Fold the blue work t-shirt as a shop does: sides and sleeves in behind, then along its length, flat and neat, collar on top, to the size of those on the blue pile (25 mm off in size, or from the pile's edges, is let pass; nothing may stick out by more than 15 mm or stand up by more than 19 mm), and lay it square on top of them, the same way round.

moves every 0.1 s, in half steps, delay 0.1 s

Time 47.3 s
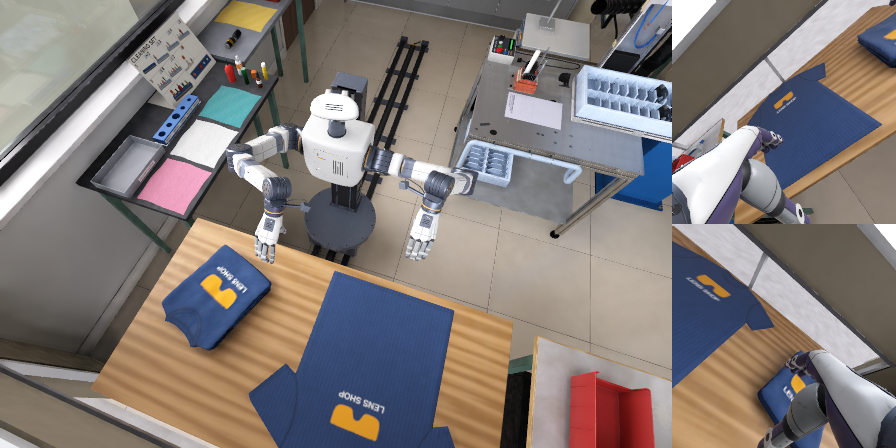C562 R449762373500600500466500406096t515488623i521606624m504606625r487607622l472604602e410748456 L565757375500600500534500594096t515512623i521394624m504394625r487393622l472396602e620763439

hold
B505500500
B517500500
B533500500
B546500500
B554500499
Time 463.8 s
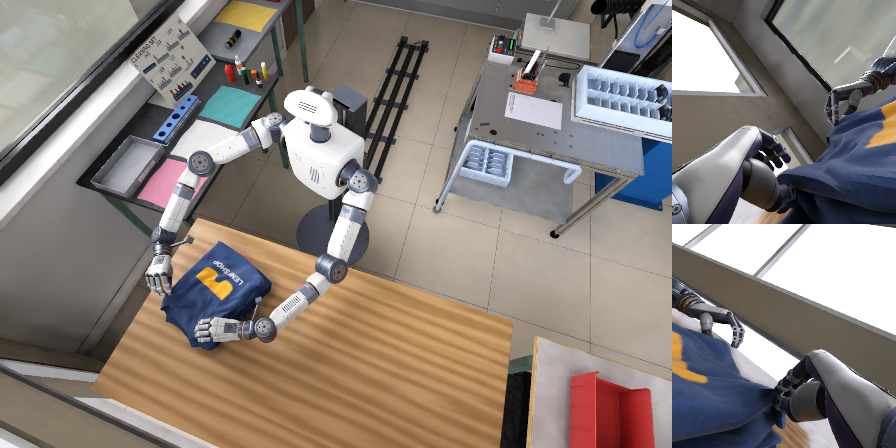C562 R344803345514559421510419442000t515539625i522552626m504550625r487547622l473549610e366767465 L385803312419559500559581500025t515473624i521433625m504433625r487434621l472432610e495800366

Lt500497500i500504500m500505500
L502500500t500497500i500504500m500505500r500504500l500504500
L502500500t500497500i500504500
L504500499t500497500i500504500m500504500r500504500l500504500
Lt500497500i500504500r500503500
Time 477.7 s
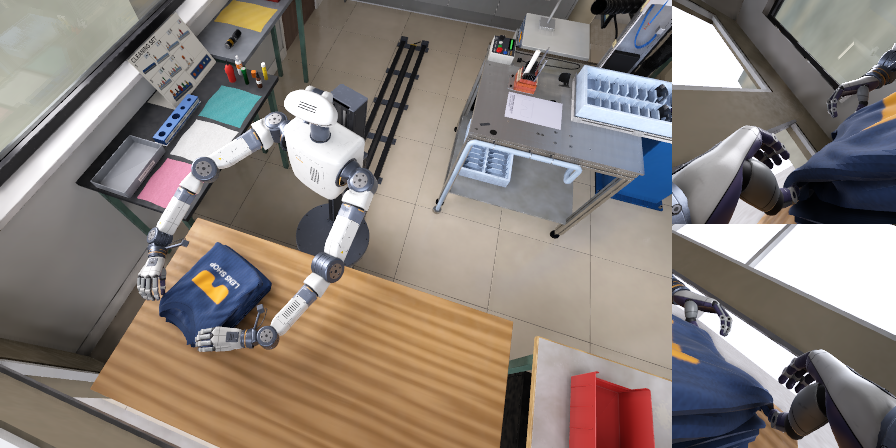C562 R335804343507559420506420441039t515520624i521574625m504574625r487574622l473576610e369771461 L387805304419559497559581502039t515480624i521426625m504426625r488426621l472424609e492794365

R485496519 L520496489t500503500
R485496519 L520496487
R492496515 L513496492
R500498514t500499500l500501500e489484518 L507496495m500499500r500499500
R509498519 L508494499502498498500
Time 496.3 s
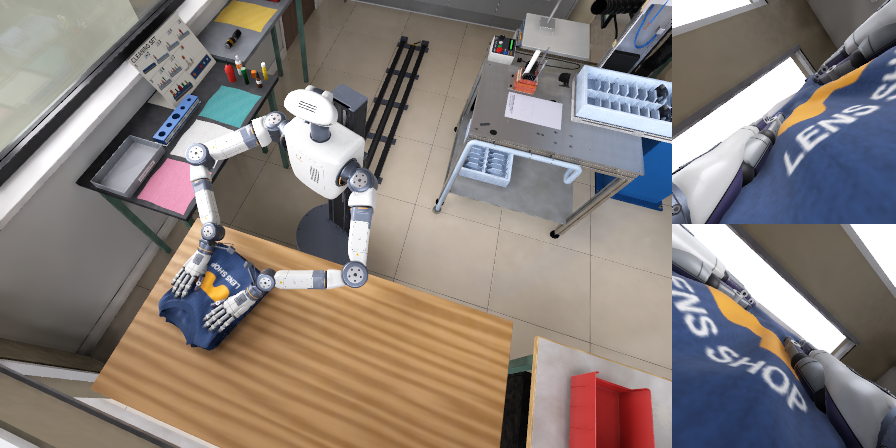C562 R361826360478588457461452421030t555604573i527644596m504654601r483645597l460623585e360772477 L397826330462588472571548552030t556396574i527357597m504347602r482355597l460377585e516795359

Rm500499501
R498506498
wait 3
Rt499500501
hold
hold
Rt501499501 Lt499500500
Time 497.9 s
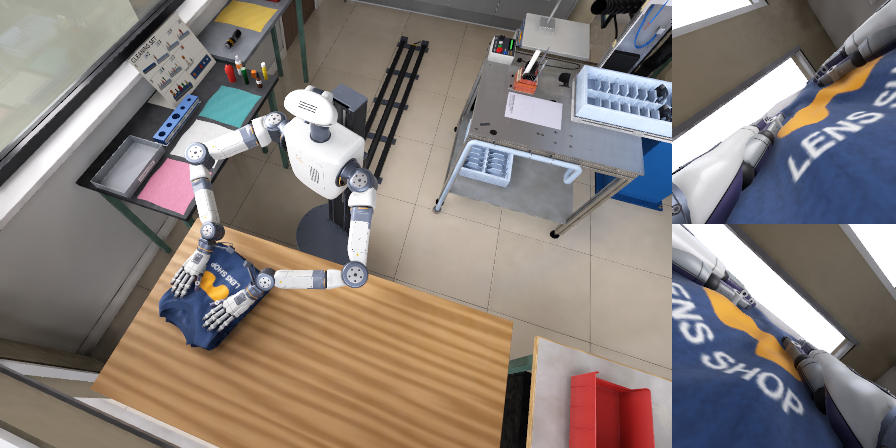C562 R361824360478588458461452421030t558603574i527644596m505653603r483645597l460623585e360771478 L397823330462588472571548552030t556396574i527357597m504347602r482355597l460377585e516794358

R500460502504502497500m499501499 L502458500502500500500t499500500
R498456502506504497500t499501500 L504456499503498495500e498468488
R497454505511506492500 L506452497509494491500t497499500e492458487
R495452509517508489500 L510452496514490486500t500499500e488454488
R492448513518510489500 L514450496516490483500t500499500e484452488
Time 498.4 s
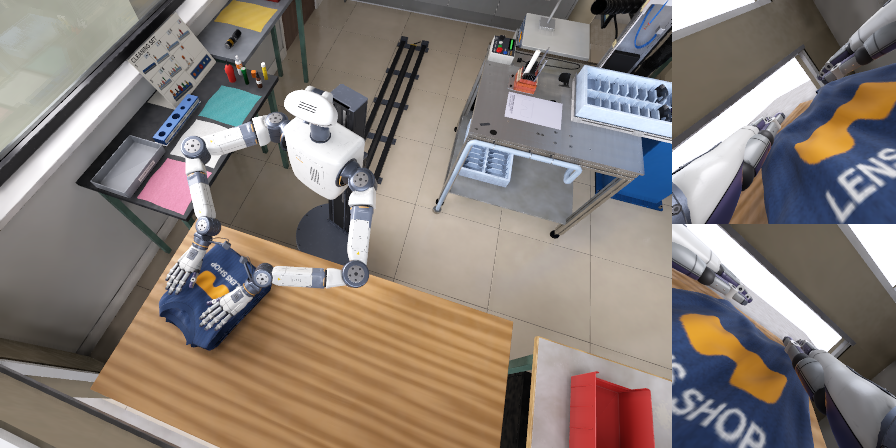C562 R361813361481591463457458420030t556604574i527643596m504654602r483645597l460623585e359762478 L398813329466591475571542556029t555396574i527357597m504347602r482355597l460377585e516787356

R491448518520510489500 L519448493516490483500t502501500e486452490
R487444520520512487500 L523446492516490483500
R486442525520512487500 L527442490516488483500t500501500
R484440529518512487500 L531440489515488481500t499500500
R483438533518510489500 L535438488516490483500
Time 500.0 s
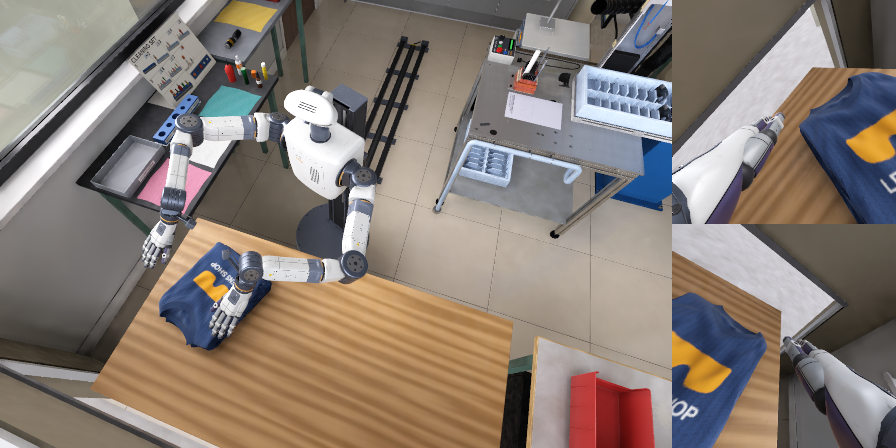C562 R353780379499600501435500424030t556604574i526643596m504654602r483645597l460623585e362736481 L418780324499600500564500577030t555396574i527357597m504347602r482355597l460377585e511762352

R515498520 L515498518
R528494536500496500500 L530494534500504500500
R540492548500492500500 L540494548500508500500
R547490555500490498500 L547492555500510500500
R550490559500492498500e492492552 L548492559500510500500
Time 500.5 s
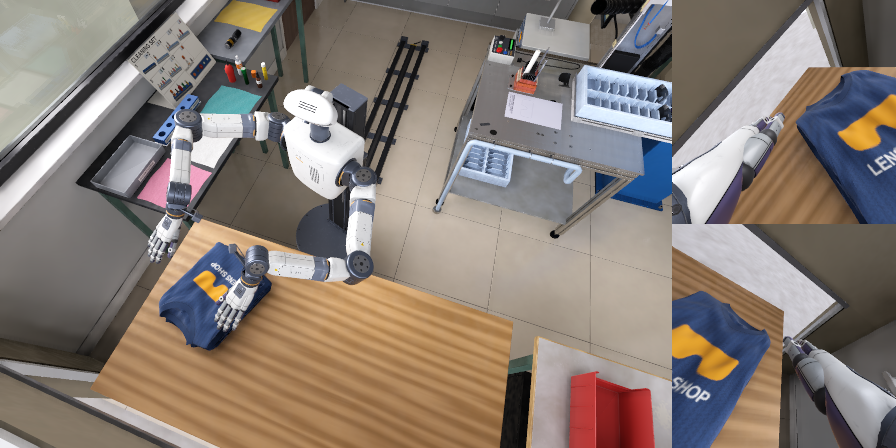C562 R358779385499600501438500422030t556604574i527643596m504654602r483645597l460623585e360736487 L423779330500600500567500575030t555396574i527357597m504347602r482355597l460377585e517761352

R550492559500492500500e494490552 L550490559502508500500e548498498
R550492557500490500500e495492547 L550490559502508500500e547494501
R550490557502490500500e495494547 L550490559502508500500
R548490557502492498500e497496545 L548492559500510500500
R548492557502492498500 L548492557500510500500
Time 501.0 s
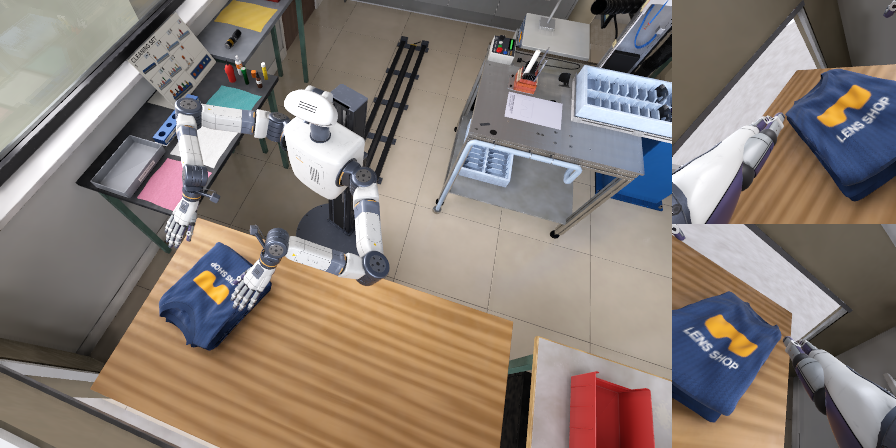C562 R371777400499600500444500417030t556604574i527643596m504654602r483645597l460623585e359734500 L435777345499600500572501569030t555396574i527357597m504347602r482355597l460377585e529762351

R545492554502492500500 L545492554502508498500
R535494543502494500500 L535494541502506498500
R522496527500496500500 L522496527
R510500513 L510498513
hold
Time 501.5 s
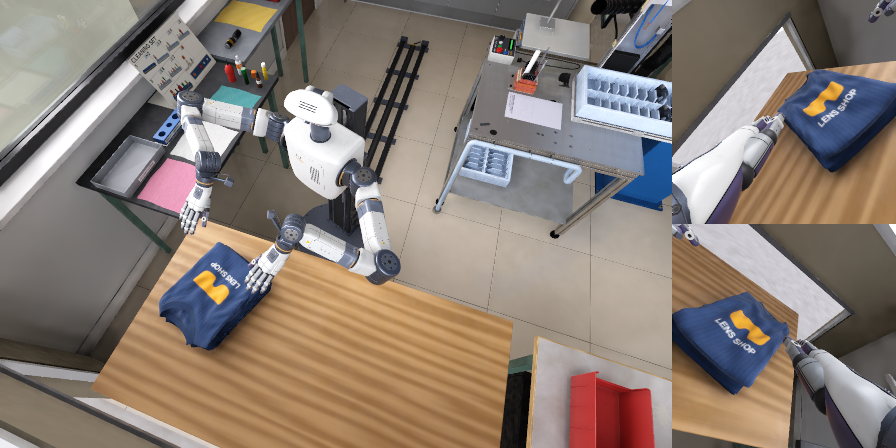C562 R380775412499600500449500414030t556604574i526643596m504654602r483645597l460623585e358734509 L445775357500600499576501565030t555396574i527357597m504347602r482355597l460377585e538761352

hold
hold
L500500500
hold
hold
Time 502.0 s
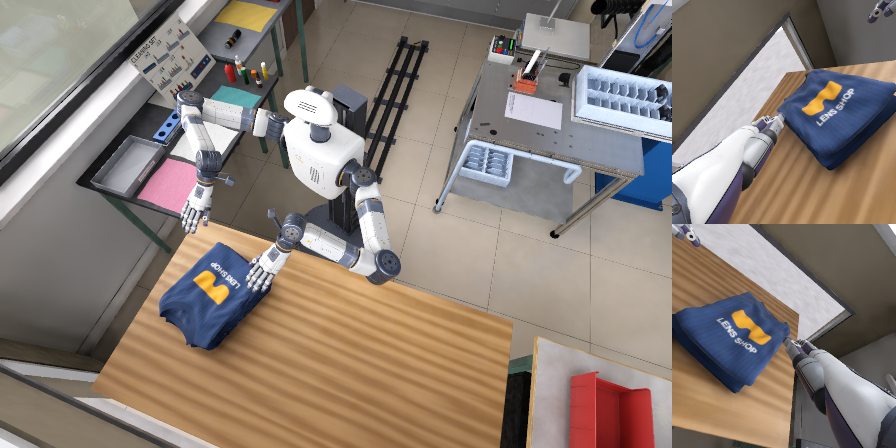C562 R381775412499600500449500414030t556604574i526643596m504654602r483645597l460623585e358734509 L446775358500600500576500565030t555396574i527357597m504347602r482355597l460377585e538761352

hold
hold
hold
hold
hold
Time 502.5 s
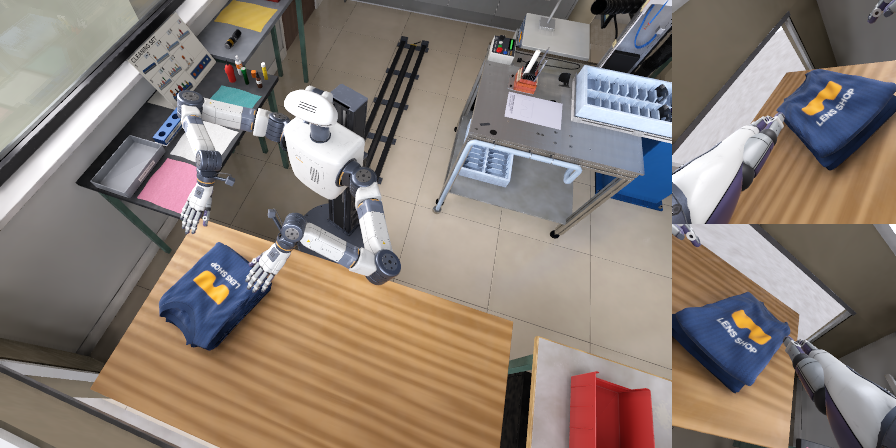C562 R381775412499600500449500414030t556604574i527643596m504654602r483645597l460623585e358734509 L446775358500600500576500565030t555396574i527357597m504347602r482355597l460377585e538761352

done
